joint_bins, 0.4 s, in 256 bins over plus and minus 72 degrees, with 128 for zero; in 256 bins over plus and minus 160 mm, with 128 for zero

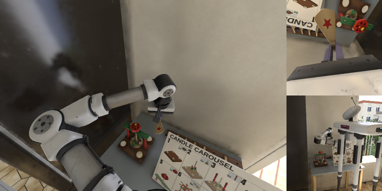R joints -78 99 67 131 81 95 -70, 615 72 1091, 24 5 -97, -24 97 -1, 11. Torso joints 677. Base. Camera 253 29 1484, 77 27 -58, 33 -94 0

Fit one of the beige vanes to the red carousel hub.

102 113 136 133 141 127 149 0 129 128 128 128
